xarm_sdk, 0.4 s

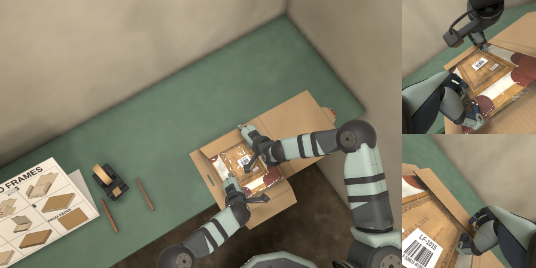R 576 -254 813, 21 -4 -98, 96 -17 21, 16, tips 13 22 89, 14 63 94, 5 37 58, -8 35 51. L 458 -127 806, -7 -30 -95, -99 16 2, 28, tips 12 -11 90, 13 -66 91, 6 -36 62, -8 -34 55. Base. Camera 263 91 2099, 31 -17 -93, -62 -78 -6
right.set_servo_cartesian([575.7, -254.3, 812.9, 167.8, 0.0, 80.0])
right.set_gripper_position(164)
right.move_thumb(13.4, 21.6, 89.0)
right.move_index(13.5, 62.6, 94.0)
right.move_middle(5.5, 36.8, 58.1)
right.move_ring(-8.4, 34.7, 51.2)
left.set_servo_cartesian([457.8, -127.0, 806.1, 178.8, -18.1, -98.6])
left.set_gripper_position(291)
left.move_thumb(12.4, -11.2, 90.4)
left.move_index(13.1, -66.4, 90.9)
left.move_middle(5.7, -36.2, 62.0)
left.move_ring(-8.4, -33.6, 55.0)
base.move(0.0, 0.0, 0.0)

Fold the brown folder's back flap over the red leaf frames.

right.set_servo_cartesian([604.2, -259.1, 807.4, 169.1, 0.3, 80.3])
right.set_gripper_position(1)
right.move_thumb(15.8, 34.2, 86.6)
right.move_index(15.3, 52.5, 88.0)
right.move_middle(5.5, 36.8, 57.4)
right.move_ring(-8.3, 34.7, 50.3)
left.set_servo_cartesian([456.9, -126.5, 797.8, 177.4, -17.8, -98.2])
left.set_gripper_position(369)
left.move_thumb(11.7, -10.9, 90.3)
left.move_index(10.1, -81.6, 93.9)
left.move_middle(5.7, -36.9, 61.5)
left.move_ring(-8.4, -33.9, 54.5)
